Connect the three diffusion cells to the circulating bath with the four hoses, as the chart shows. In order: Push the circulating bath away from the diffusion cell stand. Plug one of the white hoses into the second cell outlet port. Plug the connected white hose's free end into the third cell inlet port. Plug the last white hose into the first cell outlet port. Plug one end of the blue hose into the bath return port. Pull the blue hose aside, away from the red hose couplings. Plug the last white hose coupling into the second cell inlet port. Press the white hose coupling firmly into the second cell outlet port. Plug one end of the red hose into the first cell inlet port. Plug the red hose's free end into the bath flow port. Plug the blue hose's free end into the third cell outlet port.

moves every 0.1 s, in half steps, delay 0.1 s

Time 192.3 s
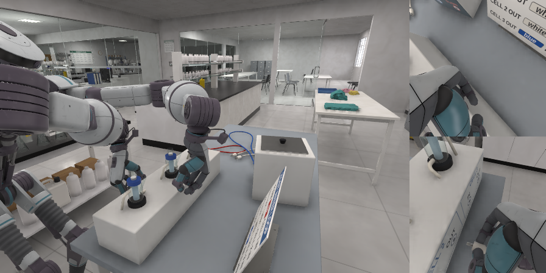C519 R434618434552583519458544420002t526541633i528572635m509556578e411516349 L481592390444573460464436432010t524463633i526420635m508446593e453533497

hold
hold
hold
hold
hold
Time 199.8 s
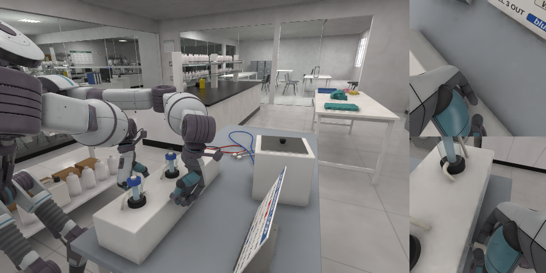C519 R442618430552584518456544422002t525541633i527572635m509556578e409516346 L477606393444572460465435432010t524463633i526420635m508446593e453540501

hold
hold
hold
hold
hold
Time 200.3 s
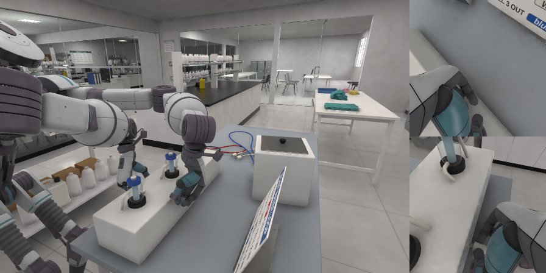C519 R442618430552584518456544422002t525541633i527572635m509556578e409516346 L477606393444572460465435432010t524463633i526420635m508446593e453540501

hold
hold
hold
hold
R510496495500502504500t503517492i503482488m500500501 L497502503
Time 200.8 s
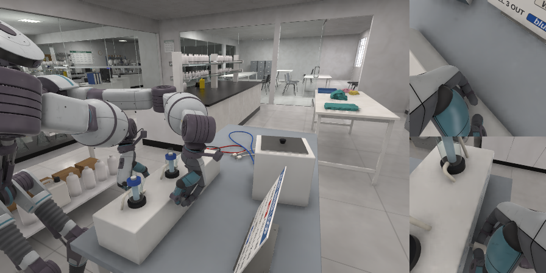C519 R442618430552584518456544422002t525541633i527572635m509556578e409516346 L477606393444572460465435432010t524463633i526420635m508446593e453540501

R516494491499504508500t504524487i505476483 L494502504
R521494491494506509500t505525487i505475482 L492502503
R521496491490508509500t505526486i504474481 L492500503
R523498492487508510500 L491500505
R525498491487510512500t506526485i506474483m500500499 L491502505502500501500
